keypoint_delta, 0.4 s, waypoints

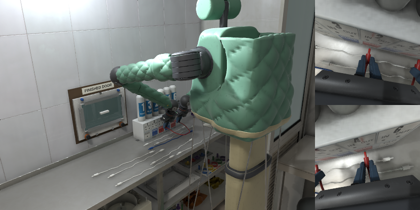R 134 792 1971, -28 91 30, 73 0 68, 12. L 26 793 1870, -29 91 29, 71 0 71, 12. Base. Camera 880, -1 31 95, 100 4 0

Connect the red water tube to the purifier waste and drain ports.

R493540503508501506490501490 L497540508494500492510500509 B500500500
